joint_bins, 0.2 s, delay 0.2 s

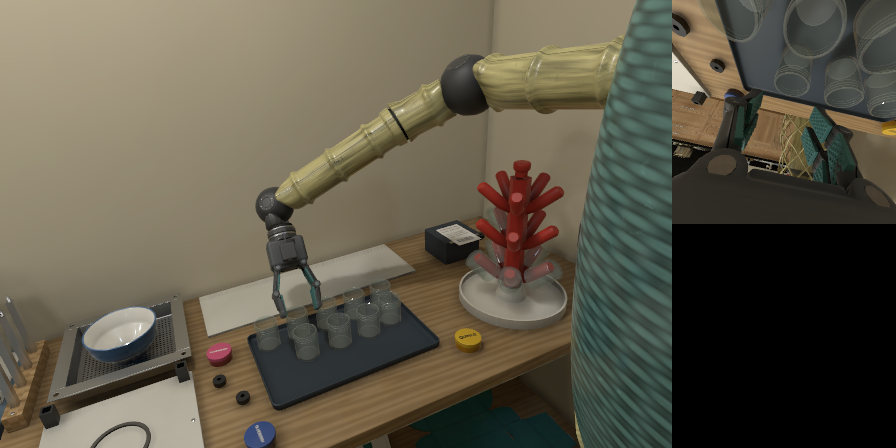R joints 86 19 63 71 136 77 61, 730 4 131, -58 27 -76, -42 -91 0, 62. Torso joints 819. Camera 72 430 673, 70 -58 -42, -67 -74 -9

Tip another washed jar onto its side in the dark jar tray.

120 124 127 119 126 126 123 142 128
